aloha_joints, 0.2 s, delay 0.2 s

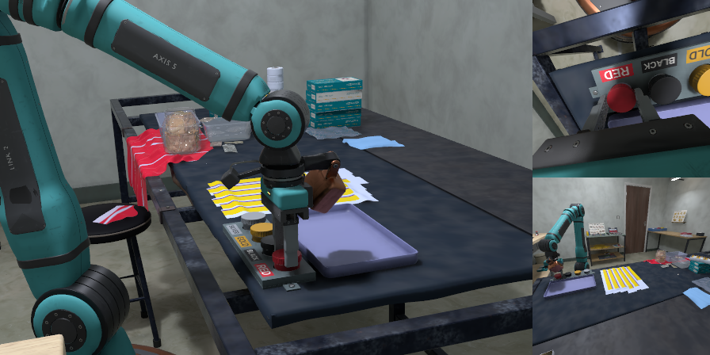R joints 31 -16 137 0 60 -26, 382 -193 40, -1 0 -100, 9 100 0, 46. Camera -7 -1170 464, 33 90 -27, 93 -36 -5
[0.542, -0.279, 2.383, -0.001, 1.044, -0.455, 0.42]

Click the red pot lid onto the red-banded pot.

[0.544, -0.279, 2.383, 0.000, 1.046, -0.458, 0.58]
